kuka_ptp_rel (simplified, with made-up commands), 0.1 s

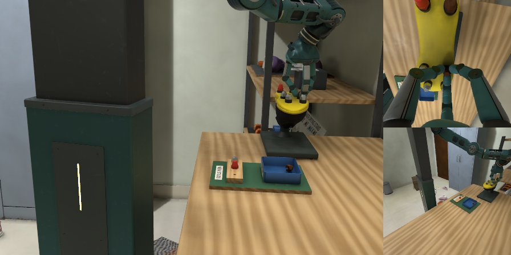R joints 55 56 32 31 -111 51, 428 -397 1005, 4 -3 -100, -20 -98 3, 12, tips 0 -14 152, 12 7 152, -12 7 152. Torso joints 814. Base. Camera -832 -431 1207, 93 28 -25, 29 -96 1

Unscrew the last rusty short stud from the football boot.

PTP_REL {A1 -0.03, A2 -0.19, A3 0.46, A4 0.07, A5 -0.05, A6 0.49}
GRIP(0.0)
SET_thumb({thumb_x 0.0, thumb_y -4.0, thumb_z 2.4})
SET_index({index_x 4.1, index_y 2.6, index_z 2.5})
SET_middle({middle_x -4.2, middle_y 2.4, middle_z 2.4})
